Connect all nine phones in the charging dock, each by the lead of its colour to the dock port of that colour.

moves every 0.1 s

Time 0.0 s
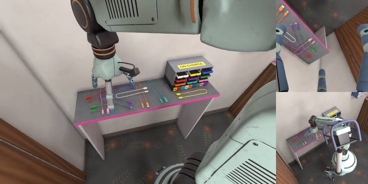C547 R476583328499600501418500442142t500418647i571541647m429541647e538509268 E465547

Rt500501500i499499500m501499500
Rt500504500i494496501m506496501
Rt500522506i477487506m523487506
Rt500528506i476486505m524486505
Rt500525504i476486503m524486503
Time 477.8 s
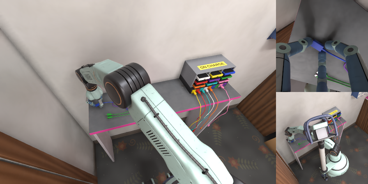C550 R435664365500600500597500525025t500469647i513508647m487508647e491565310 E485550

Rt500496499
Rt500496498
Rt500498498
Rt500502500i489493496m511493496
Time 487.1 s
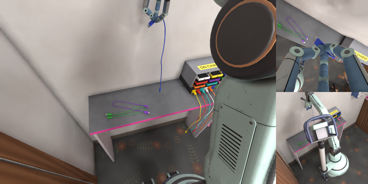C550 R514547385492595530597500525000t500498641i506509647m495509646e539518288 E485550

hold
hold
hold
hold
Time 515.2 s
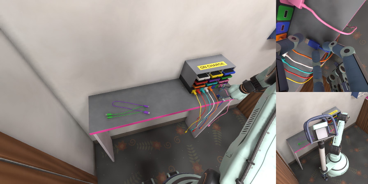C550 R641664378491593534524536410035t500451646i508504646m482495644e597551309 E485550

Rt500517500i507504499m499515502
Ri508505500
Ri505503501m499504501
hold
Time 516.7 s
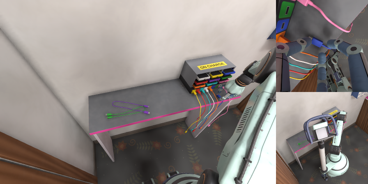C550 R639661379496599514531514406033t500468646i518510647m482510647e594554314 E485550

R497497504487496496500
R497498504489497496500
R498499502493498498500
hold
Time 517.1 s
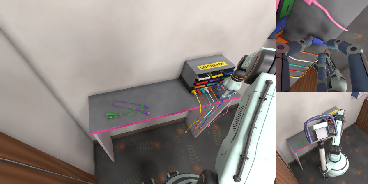C550 R638661380500600500535500406033t500468646i518510647m482510647e592559318 E485550

R500500500
hold
Ri496498500m505497500
hold
Rm504498500
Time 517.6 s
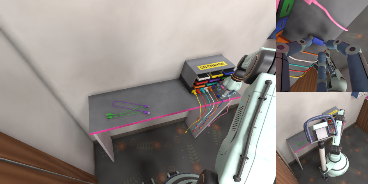C550 R638661380500600500535500406029t500468646i515509647m485508647e592559318 E485550

hold
hold
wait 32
R500503500
R500506500
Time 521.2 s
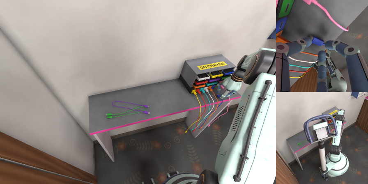C550 R638661380500600500535500406026t500468646i514508647m487508647e592559318 E485550

R500507500
R500506500
R500505500
R500504500
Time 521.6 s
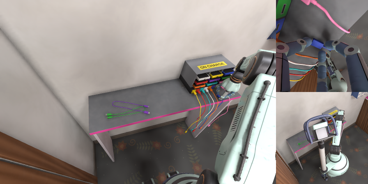C550 R638664380500600500535500406026t500468646i514508647m487508647e593561319 E485550

hold
R500502500
hold
hold
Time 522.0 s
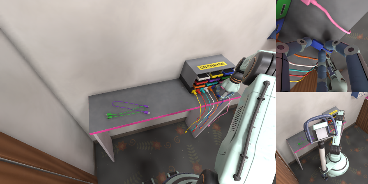C550 R638664380500600500535500406026t500468646i514508647m487508647e593561319 E485550

Rt500501501
hold
Rt500502501
R500501499t500502500
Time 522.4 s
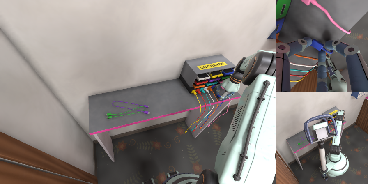C550 R638664380500600500535500406026t500468648i514508647m487508647e593561319 E485550

Rt500502499
Rt500501498
Rt500500497
R500501500t500499498
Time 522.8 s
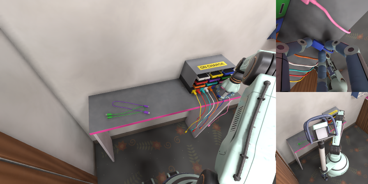C550 R638665380500600500535500406025t500469645i514508647m487508647e593561319 E485550

Rt500498499
Rt500498501
R500501501t500498503
Rt500500504
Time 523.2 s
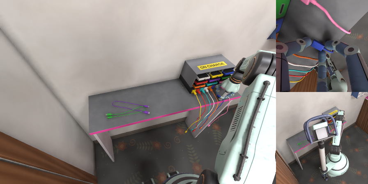C550 R638665380500600500535500406027t500467646i514508647m487508647e593561319 E485550

R500501500t500501504
Rt500502503
Rt500502501
Rt500501498
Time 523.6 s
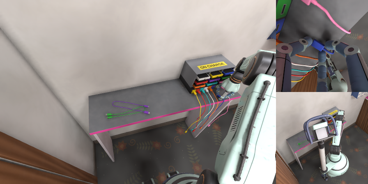C550 R638664380500600501535501406026t500469649i514508647m487508647e593561319 E485550

Rt500500495
Rt500498494
Rt500499493m500499499
Rt500499496
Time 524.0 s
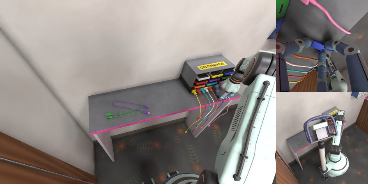C550 R638665380500600500535500406026t500468641i514508647m487508646e593561319 E485550

Rt500500502
Rt500500505
Rm500501501
Rt500501505
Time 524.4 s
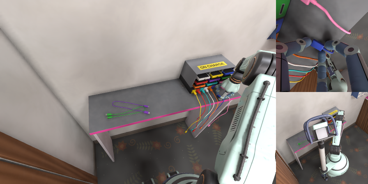C550 R638665380500600500535500406027t500467646i514508647m486508647e593561319 E485550

Rt500502505
Rt500503504
Rt500502501
Rt500501498
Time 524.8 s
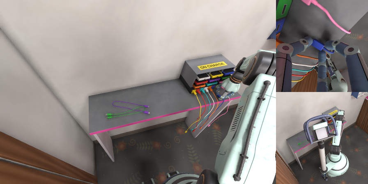C550 R638664380500600501535501406025t500469650i514508647m487508647e593561319 E485550

R501504499t500499494
Rt500494494
Rt500495494
Rt500497496
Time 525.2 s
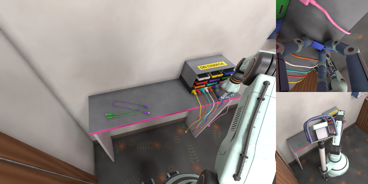C550 R638665380500600500535500406029t500465642i514508647m487508647e593561319 E485550

Rt500501501m500499499
Rt500503504
Rt500503504
Rt500503503i499499499
